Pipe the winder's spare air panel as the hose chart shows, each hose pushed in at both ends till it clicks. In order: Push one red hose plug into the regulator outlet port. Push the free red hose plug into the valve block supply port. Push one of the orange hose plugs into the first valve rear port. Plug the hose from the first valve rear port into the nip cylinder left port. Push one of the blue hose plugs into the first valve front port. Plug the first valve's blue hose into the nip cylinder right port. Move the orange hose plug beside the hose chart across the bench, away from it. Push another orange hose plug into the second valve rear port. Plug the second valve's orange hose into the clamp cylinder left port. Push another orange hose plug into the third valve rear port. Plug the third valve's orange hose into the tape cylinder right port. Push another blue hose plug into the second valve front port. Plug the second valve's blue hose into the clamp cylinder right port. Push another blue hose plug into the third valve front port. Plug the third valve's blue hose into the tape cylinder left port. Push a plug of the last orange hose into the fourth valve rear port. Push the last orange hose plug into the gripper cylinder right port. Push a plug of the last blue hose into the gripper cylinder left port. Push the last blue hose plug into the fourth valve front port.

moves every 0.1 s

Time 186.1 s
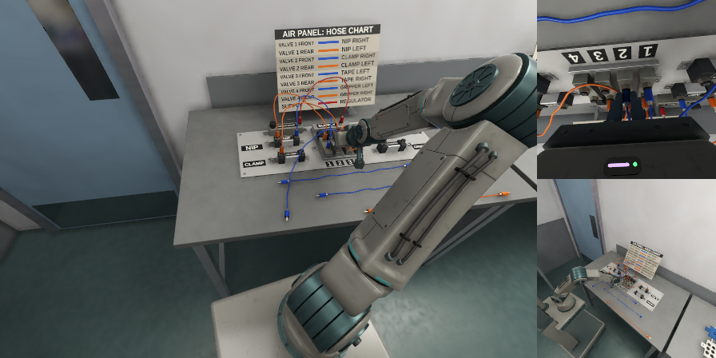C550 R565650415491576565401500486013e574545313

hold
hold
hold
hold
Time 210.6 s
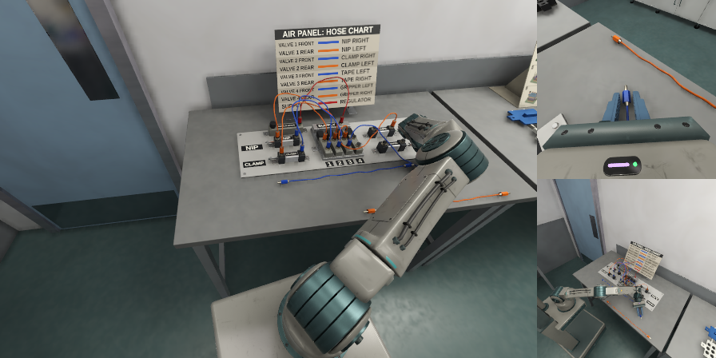C550 R659664385565564460448500414022e593590334

hold
R500501500
hold
R500501500500500500478
hold
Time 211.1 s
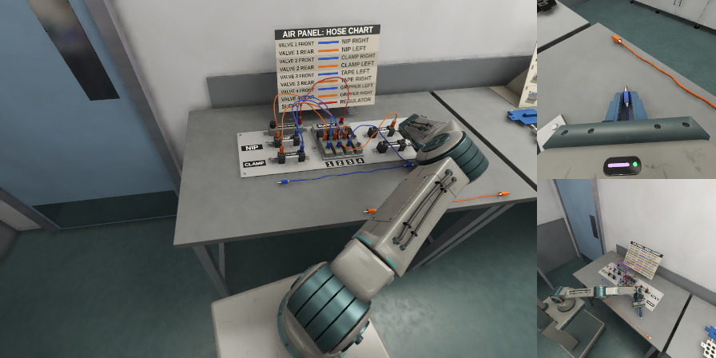C550 R659664385566564460448500414016e593590333

hold
hold
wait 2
R496486502501500501500
R492470503502502503500
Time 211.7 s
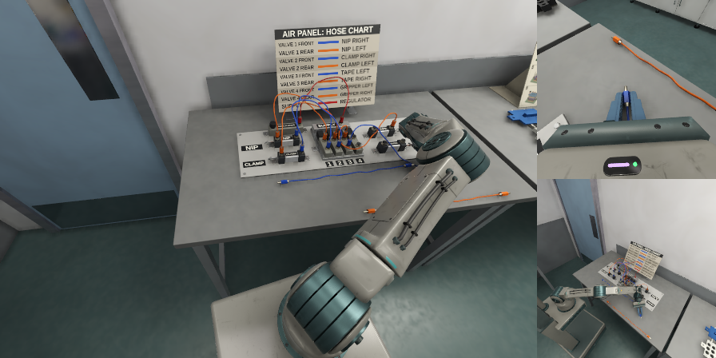C550 R658661386565565461448500414013e593589333

R486453506506506508500
R482447508509510514500e497480492
R477443512514514519500e498484493
R472444513517516522500e497488496
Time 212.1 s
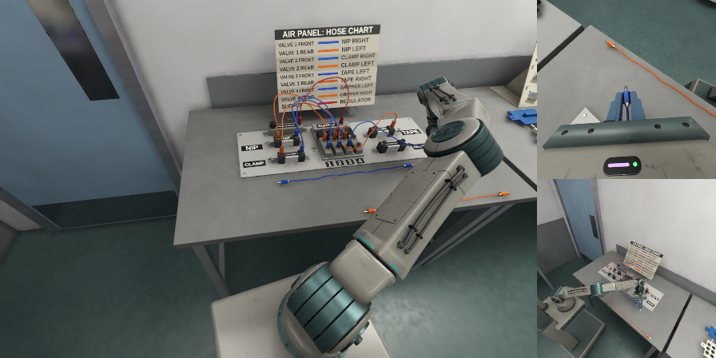C550 R650640390544582464436501423013e591580330

R469449516520517522500e496490498
R467454518522517521500e498491498
R465461520523517520500
R463467522524517519500
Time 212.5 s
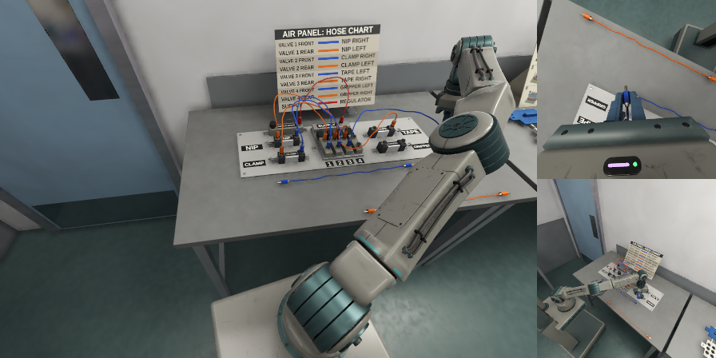C550 R637621397511598486420500440013e590576329

R462474526526518517500
R462480531527518516500
R462489537528517514500
R462500543529517513500e515491467
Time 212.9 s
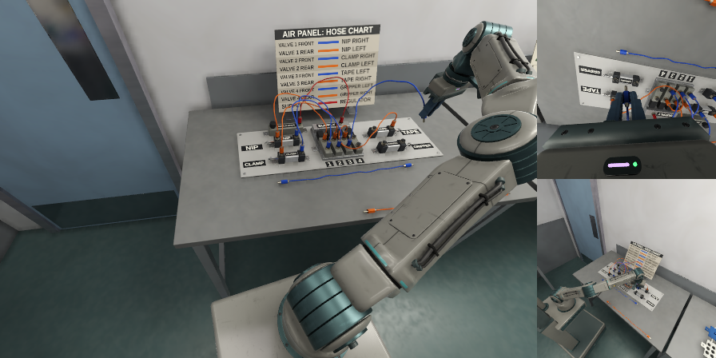C550 R621614410492597522408501461013e594568318

R466516548529517511500e518500471
R471529552529516510500
R476538551526513507500
R480541546521511504500
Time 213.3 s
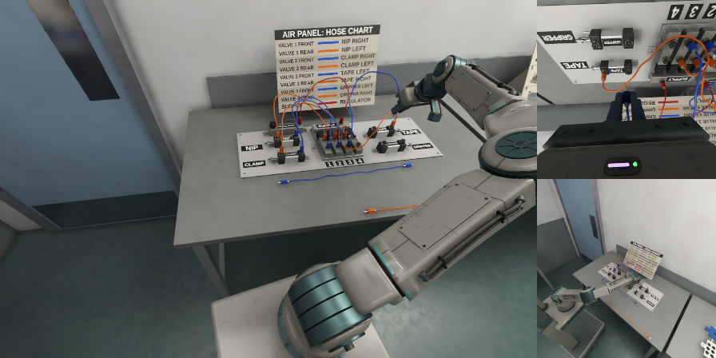C550 R610625430489582557402500482013e600570311

R485540537512507502500
R489538529
R493533520
R496526512
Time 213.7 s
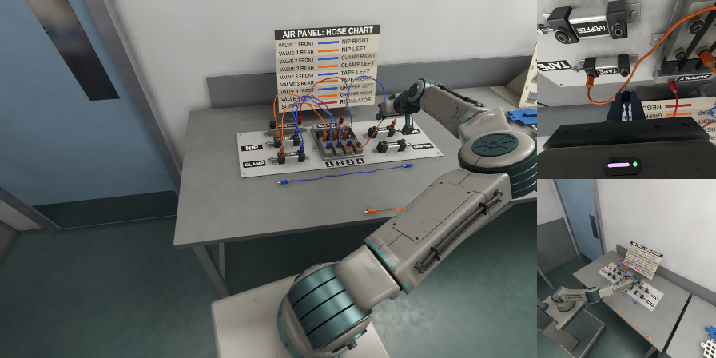C550 R607639441491577563401500486013e599578318

R498514506
hold
hold
hold
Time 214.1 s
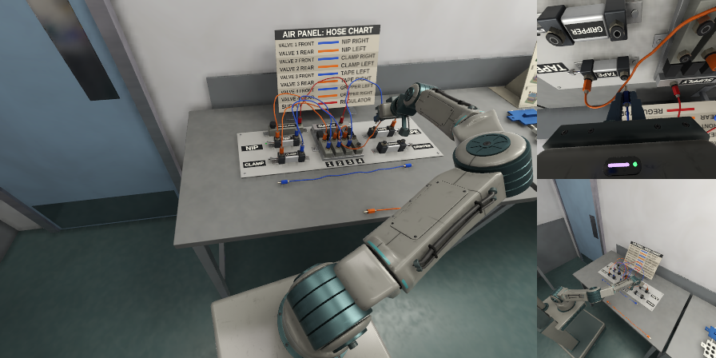C550 R606642442491577563401500486013e599580320

R500505500
R501510500
R501512500
R500511500e504509499
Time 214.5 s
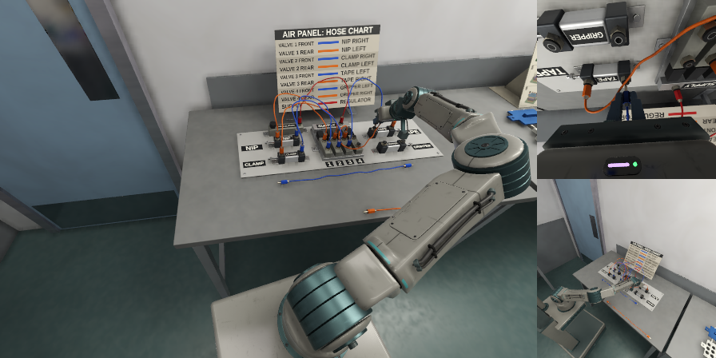C550 R607645442491577563401500486013e600581320

R499511499e504508499
R500511499e503507500
R499511500500499500500e501505501
R499514500
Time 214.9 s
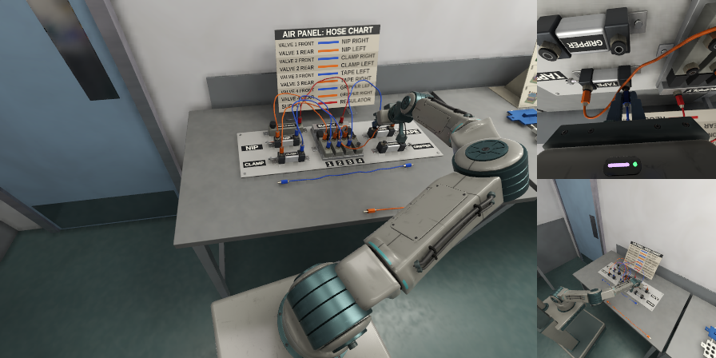C550 R607648442491576564401500486013e601583320

R499517500
R499522500
R500522500
hold
